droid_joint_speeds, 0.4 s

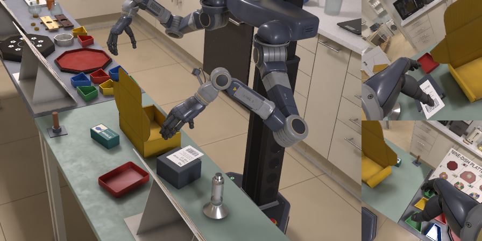R joints 76 66 -51 100 80 -97 7, 438 -348 228, -13 22 -97, 98 18 -9, 79, tips 15 1 125, 21 95 126, 4 95 125, -12 96 122, -28 96 107. L joints 73 56 -70 121 48 -82 39, 467 251 176, 11 -18 -98, -99 -9 -9, 96, tips 15 12 123, 21 -106 124, 4 -106 125, -13 -107 122, -28 -104 102. Torso joints 534. Base. Camera 1108 1564 1118, -38 -76 -53, -90 43 2

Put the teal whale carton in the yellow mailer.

[-0.59, -0.08, -0.17, -0.57, -0.02, 0.30, -0.08, 0.16, 0.000, 0.000, 0.000, 0.000, 0.000, 0.000, 0.000, 0.000, 0.000, 0.000, 0.000, 0.000, 0.000, 0.000, 0.000, 0.00, 0.01, 0.01, 0.00, 0.01, -0.01, 0.01, 0.00, 0.000, 0.000, 0.000, 0.000, 0.000, 0.000, 0.000, 0.000, 0.000, 0.000, 0.000, 0.000, 0.000, 0.000, 0.000, -0.003, 0.000, 0.000, 0.000]
